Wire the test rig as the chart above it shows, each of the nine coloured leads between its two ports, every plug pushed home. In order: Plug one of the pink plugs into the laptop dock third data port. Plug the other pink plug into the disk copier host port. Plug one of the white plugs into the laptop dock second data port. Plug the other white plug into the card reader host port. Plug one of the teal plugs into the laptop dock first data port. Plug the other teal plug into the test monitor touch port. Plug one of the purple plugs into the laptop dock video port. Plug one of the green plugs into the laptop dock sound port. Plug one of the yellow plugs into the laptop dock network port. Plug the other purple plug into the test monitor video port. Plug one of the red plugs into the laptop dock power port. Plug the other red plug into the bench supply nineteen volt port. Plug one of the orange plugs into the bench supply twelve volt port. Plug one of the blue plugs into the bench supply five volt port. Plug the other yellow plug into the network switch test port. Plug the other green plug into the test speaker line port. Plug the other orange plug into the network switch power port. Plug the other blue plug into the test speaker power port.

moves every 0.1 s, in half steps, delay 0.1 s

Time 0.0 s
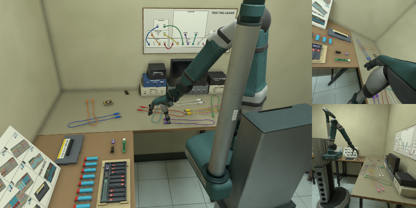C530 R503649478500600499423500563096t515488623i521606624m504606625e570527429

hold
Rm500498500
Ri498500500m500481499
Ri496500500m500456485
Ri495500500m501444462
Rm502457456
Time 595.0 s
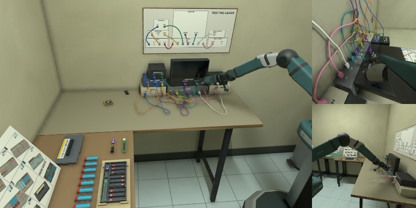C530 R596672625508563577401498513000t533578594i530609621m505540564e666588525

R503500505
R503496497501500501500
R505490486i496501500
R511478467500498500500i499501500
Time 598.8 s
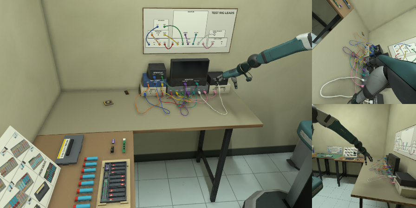C530 R610646565509594533406497534096t515488623i522606624m504606625e689553488

done
